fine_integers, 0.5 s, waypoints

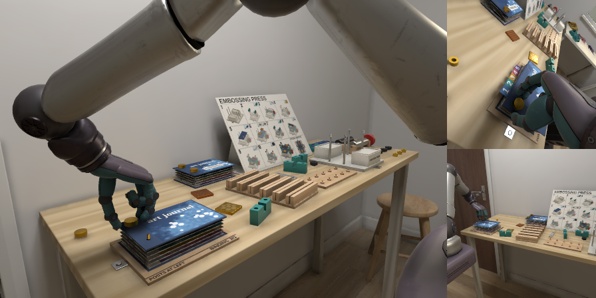R 567 221 66, 0 0 -100, 5 -100 0, 35, tips 14 22 124, 24 72 125, 7 72 125, -10 40 66, -21 39 59. Base. Camera 83 433 298, 71 -67 -21, -69 -72 -3
56728,22119,6561,31380,841,8,3531,1447,2183,12393,2422,7202,12550,661,7225,12531,-966,4032,6616,-2138,3890,5941,0,0,0

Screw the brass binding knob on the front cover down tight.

56674,22122,6739,29743,10009,-16,2888,1523,2432,12350,2346,6931,12600,559,7032,12481,-990,4027,6622,-2131,3885,5996,-3,-1,0
